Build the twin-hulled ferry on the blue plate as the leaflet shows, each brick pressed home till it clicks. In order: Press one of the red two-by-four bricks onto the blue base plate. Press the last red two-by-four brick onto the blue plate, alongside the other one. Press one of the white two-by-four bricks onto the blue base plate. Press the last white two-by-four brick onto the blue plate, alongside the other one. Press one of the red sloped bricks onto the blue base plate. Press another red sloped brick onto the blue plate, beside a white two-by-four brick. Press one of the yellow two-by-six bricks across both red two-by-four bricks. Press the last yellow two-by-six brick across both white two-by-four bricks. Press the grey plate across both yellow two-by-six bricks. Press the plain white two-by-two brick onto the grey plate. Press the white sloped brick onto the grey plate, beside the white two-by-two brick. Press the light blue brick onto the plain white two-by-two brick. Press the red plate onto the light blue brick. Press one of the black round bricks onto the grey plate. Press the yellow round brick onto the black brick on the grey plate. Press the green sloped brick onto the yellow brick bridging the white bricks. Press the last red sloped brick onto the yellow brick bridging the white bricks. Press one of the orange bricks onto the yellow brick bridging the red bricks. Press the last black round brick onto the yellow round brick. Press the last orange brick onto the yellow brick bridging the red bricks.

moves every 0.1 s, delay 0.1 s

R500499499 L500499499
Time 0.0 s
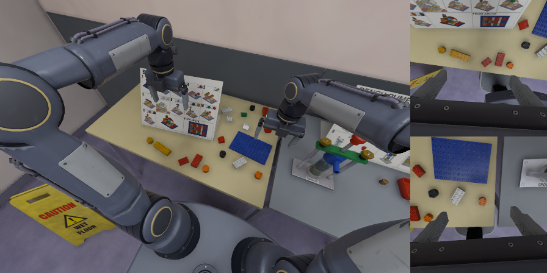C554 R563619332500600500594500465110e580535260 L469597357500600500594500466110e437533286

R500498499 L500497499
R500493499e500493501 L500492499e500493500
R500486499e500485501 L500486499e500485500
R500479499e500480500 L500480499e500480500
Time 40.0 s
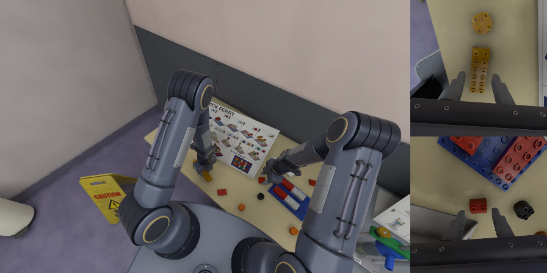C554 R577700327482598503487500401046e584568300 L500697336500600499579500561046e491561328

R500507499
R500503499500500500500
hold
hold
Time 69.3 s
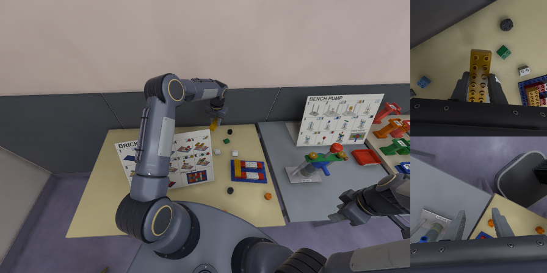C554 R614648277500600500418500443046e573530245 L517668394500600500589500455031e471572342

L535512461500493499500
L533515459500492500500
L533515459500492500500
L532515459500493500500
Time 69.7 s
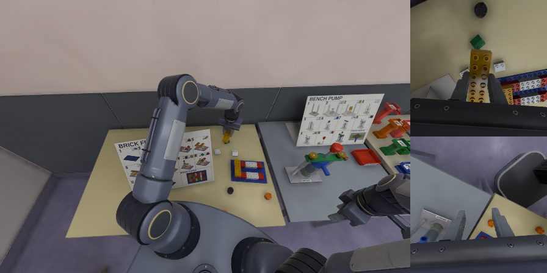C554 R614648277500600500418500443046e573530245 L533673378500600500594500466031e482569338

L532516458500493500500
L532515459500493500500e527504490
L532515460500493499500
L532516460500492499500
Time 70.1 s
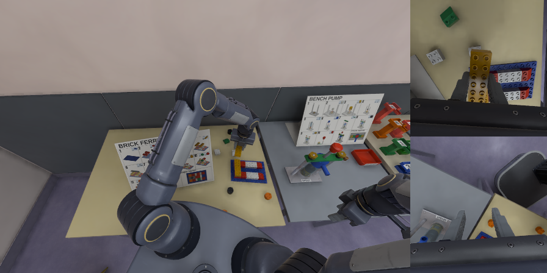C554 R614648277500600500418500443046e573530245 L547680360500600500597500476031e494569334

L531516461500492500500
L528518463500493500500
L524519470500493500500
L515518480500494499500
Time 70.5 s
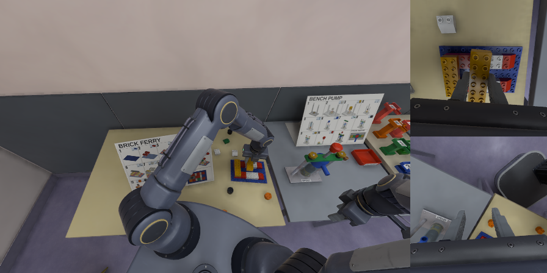C554 R614648277500600500418500443046e572530245 L561689344499600500599501487031e508573327

L507514490500496499500
L501507496
L500502499500499500500
hold
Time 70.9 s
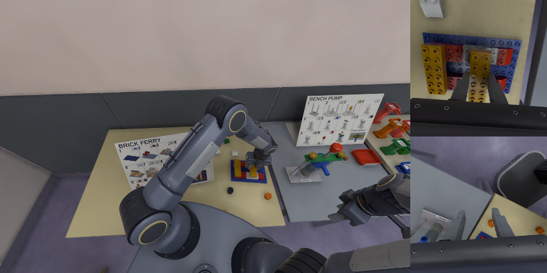C554 R614648277500600500418500443046e572530245 L564694340500600500600500493031e514577324

L499499499
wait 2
L498499500
hold
L498499500
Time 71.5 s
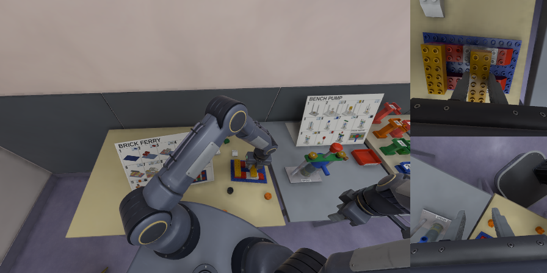C554 R614648277500600500418500443046e572530245 L564694340500600500600500493031e514577324

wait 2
L499503500
L500506500499499500500
L500506500
L499503500
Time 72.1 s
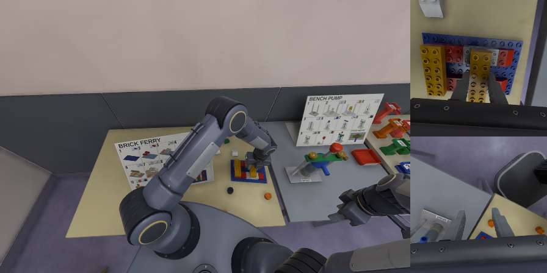C554 R614648277500600500418500443046e573530246 L564695341500600500600500494031e514578325

L499502500
L499503500
L499505500
L499508499
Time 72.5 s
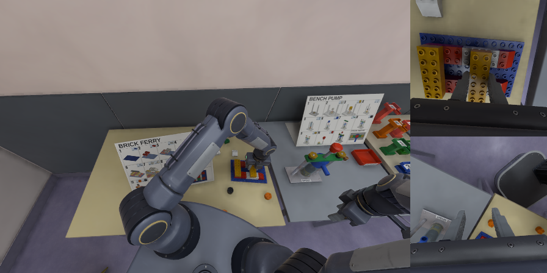C554 R614648277500600500418500443046e573530246 L564696341500600499600500494031e515579325

L499510499500500499500
L498512499
hold
hold
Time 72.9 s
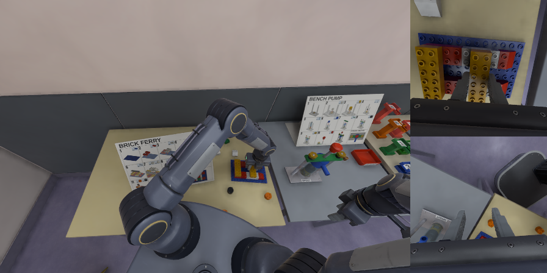C554 R614648278500600500418500443046e573530246 L565697341500600500600500494031e515580326

L498504499
L498500499500500500510
L498499499
hold
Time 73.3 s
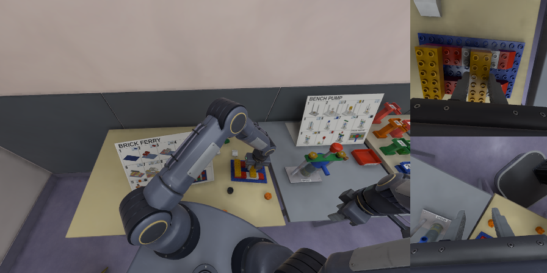C554 R614648277500600500418500443046e572530246 L564697341500600500600500494031e515579325

hold
L499497500
L497488502
L493478504500499500500
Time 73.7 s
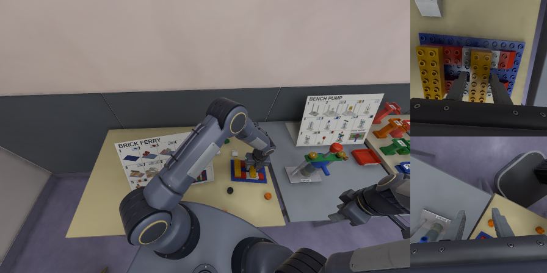C554 R614648277500600500418500443046e572530245 L564697341500600500600500494041e515579325

L484470511
L476465518500499500505
L470464523500499500500
L467466524500499500500
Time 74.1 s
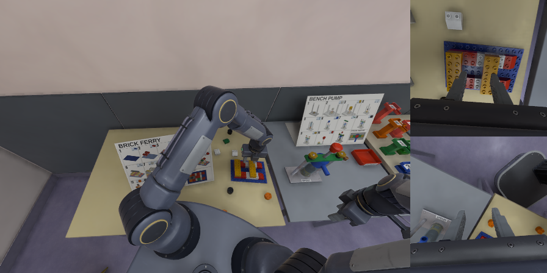C554 R614648277500600500418500443046e572530245 L556683347501600500600499495041e507570326

L466468525e465481508
L465469526500499500500e464483507
L465470525500498501500e467485504
L466469524e469486501
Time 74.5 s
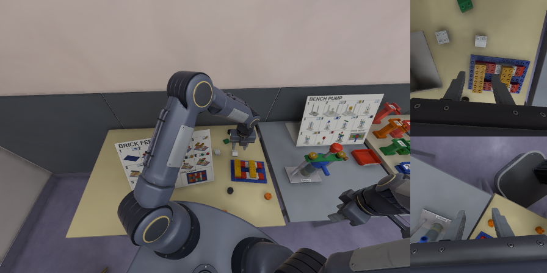C554 R614648277500600500418500443046e573530246 L542669358501600500600499497046e491560328

L466468526500499500500e470486499
L467470525500499500500e472489498
L465469526
L464469526500499500500
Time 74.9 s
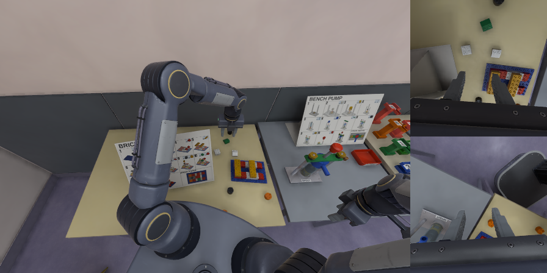C554 R614648277500600500418500443046e573530246 L527656369500600500600500499046e478554328

L462471523500498500500
L459475519
L454480514
L451486508500499500500
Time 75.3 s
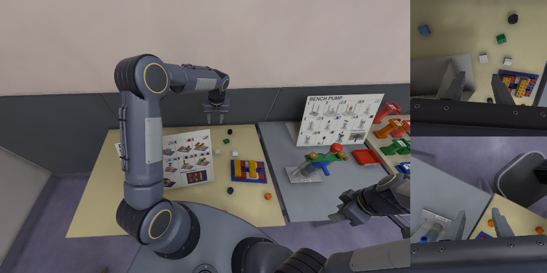C554 R614648277500600500418500443046e573530245 L510644379501600500600499500046e466550326

L448492503500498500500
L447496498
L448499495500499501500
L448500495
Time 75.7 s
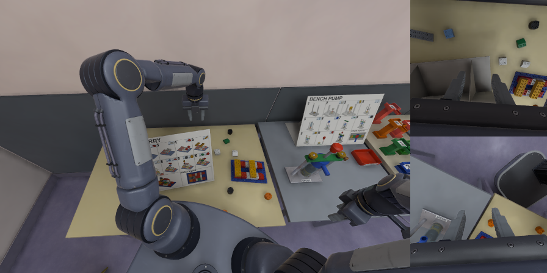C554 R614648277500600500418500443046e573530245 L487641380501600500600499502046e454546320

L448500495500499500500
L448500494
L447501494500498500500
L448502495
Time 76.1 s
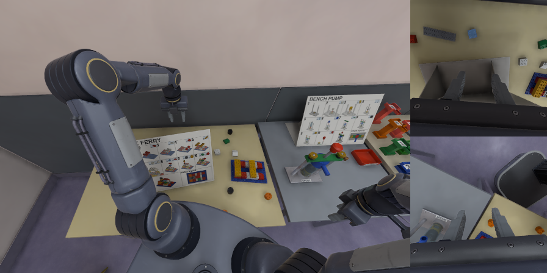C554 R614648277500600500418500443046e573530246 L464641378501600500600499504046e444543314

L453505495
L459507495500499501500
L473510497
L486510498500499500500
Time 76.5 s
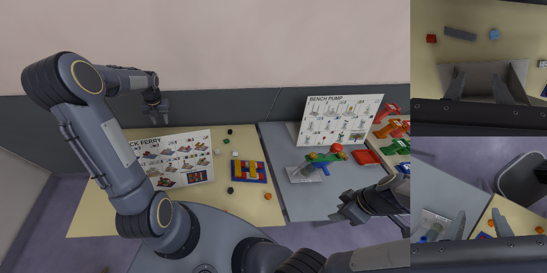C554 R614648277500600500418500443046e573530246 L445644376500600500600500506046e438543310

L495507498
hold
hold
hold
hold
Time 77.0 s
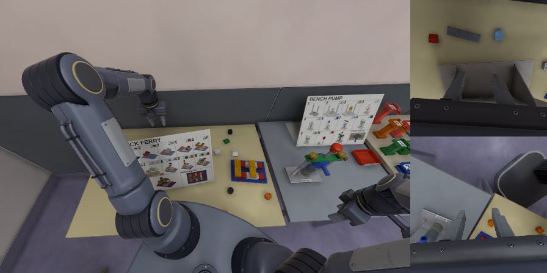C554 R614648277500600500418500443046e573530246 L443647375500600500600500506046e437544311

hold
L501499499
hold
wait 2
L497508501500492500500
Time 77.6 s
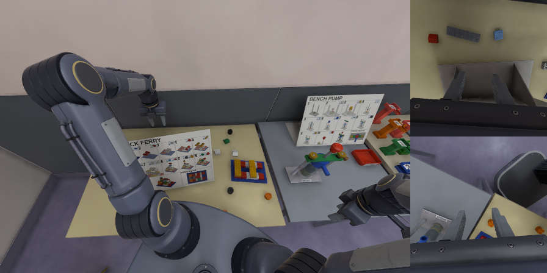C554 R614648277500600500418500443046e573530246 L443647375500600500600500506046e437544311

L494517504500483500500
L490528507500476500500
L486535509501472500500
L485539509501471500500
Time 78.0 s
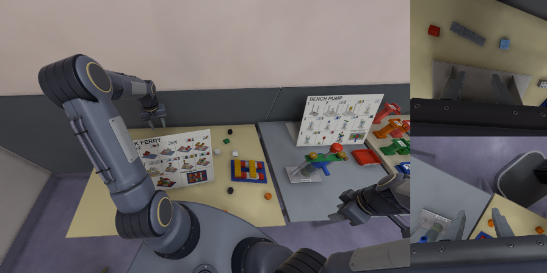C554 R614648277500600500418500443046e573530246 L440656378500600499594500534046e437547316

L485541509500471501500
L485542511500470501500e499527528
L484541511501470500500e497529526
L484541510501471500500
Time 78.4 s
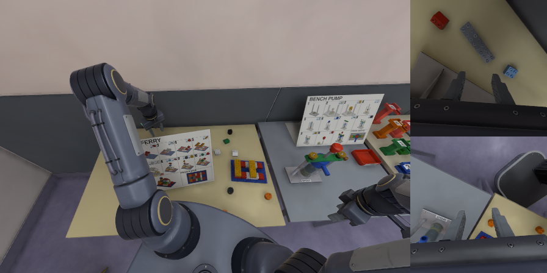C554 R614648277500600500418500443046e573530246 L433675383500600499570500572046e438557328

L485540509500472500500
L487535508500471500500
L489529507501472500500
L492521506501476500500
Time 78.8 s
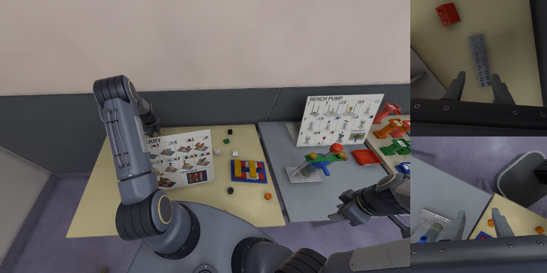C554 R614648277500600500418500443046e573530245 L426692387500600499532501595046e438571338

L495512503501482501500
L497506501500489501500
L500501500500497500500
hold
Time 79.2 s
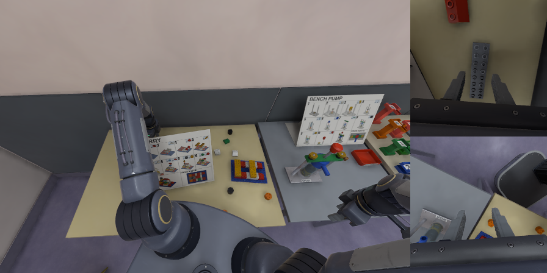C554 R614648277500600500418500443046e573530245 L424697388500600500509500600046e439577342

hold
L500505499
L500513499
L500516499
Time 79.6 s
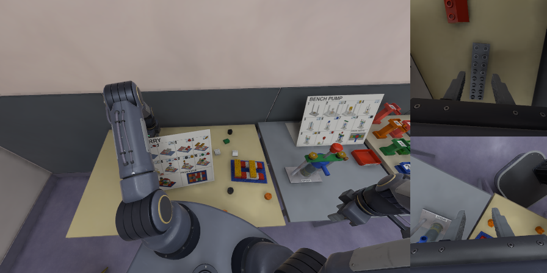C554 R614648277500600500418500443046e573530246 L424699388500600500509500600046e439578342

L500515499
L500510499501500500500
L501505499
L501502499
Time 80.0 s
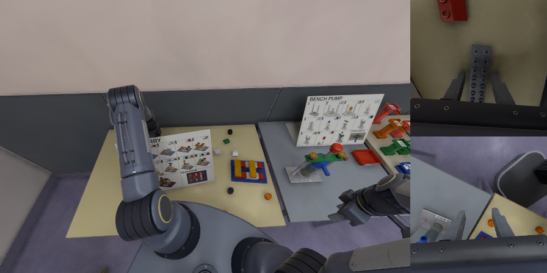C554 R614648277500600500418500443046e573530245 L424705388500600500509500600046e438583344

L500501499
L500500499
hold
L501499499500500500475
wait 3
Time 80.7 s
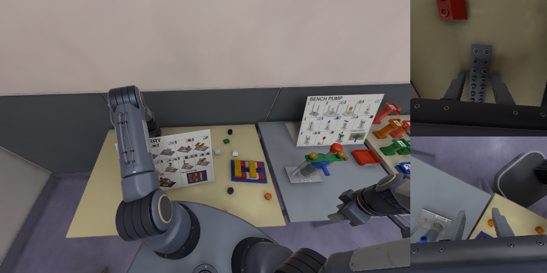C554 R614648277500600500418500443046e573530245 L425706388500600500509500600046e438583344

hold
hold
hold
hold
L502488500
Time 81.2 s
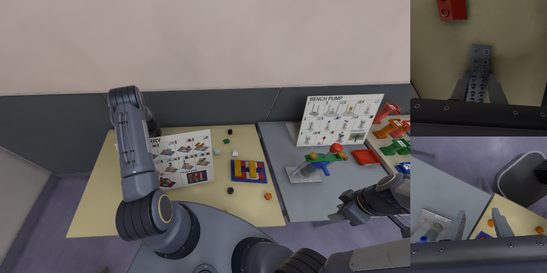C554 R614648277500600500418500443046e573530245 L425706388500600500509500600031e438583344

L508477501
L522470505
L536470508
L546472511
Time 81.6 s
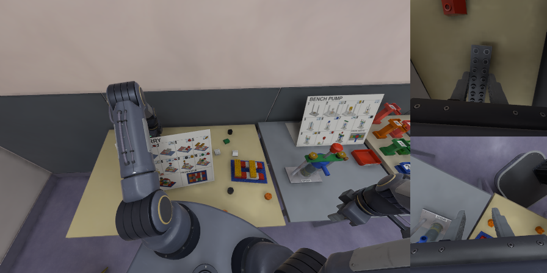C554 R614648277500600500418500443046e573530246 L429698390500600500509500600031e442577343

L549478512
L552482511
L553485508
L553487505
